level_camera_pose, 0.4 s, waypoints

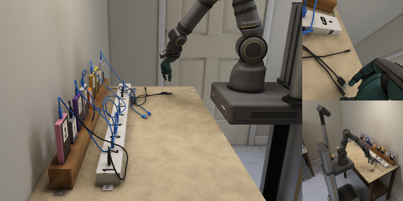R 79 332 1273, 13 99 -6, -42 11 90, 14, tips 12 21 104, 13 58 105, 6 37 62. Base. Camera 1243, 0 33 95, 100 -1 0
R520583568513599494458511590014t500500500i500500500m500500500 B500500500

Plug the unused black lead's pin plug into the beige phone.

R523590578513599503482500598014i500499500
